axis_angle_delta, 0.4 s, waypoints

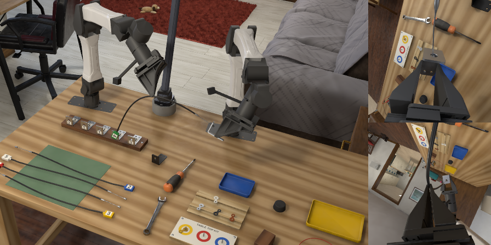R 331 51 294, 49 69 -52, -80 13 -59, 3. L 355 289 203, 51 -31 -80, -85 -6 -52, 29. Camera 1600 467 1153, -79 -19 -59, -26 96 5

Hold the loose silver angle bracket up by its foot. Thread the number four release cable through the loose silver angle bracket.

right position: -0.3 3.2 -1.8; rotation: 0.01 -0.39 0.92 1.2; gripper: 0.0
left position: 0.0 -0.1 0.0; rotation: 0.00 0.00 -1.00 0.2; gripper: 1.9
